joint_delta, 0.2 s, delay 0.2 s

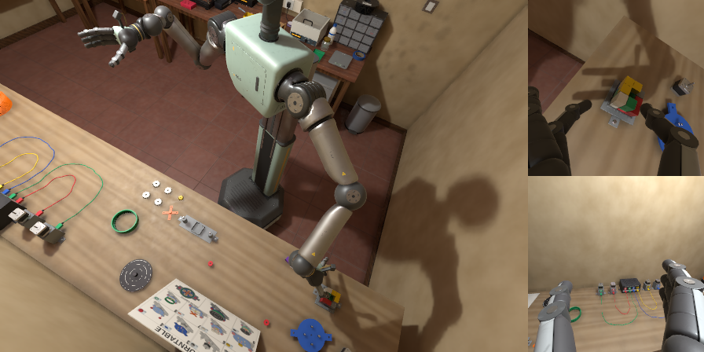R joints -6 37 53 140 -63 -16 161, 512 -396 577, 98 19 -7, 20 -97 14, 126, tips 0 -75 145, 23 74 147, 0 74 147, -23 74 147. L joints 15 71 -45 69 -74 -50 -44, 252 746 97, -35 61 -71, 69 68 25, 71, tips 0 45 145, 23 -102 129, 0 -44 147, -23 -103 129. Torso joints 906. Base. Camera 624 587 1153, -40 -33 -86, -77 63 12

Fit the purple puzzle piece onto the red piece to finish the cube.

R500500499500500500500500 L338638557682670763732501t500500500i500500500m500500500r500500500 B500500500
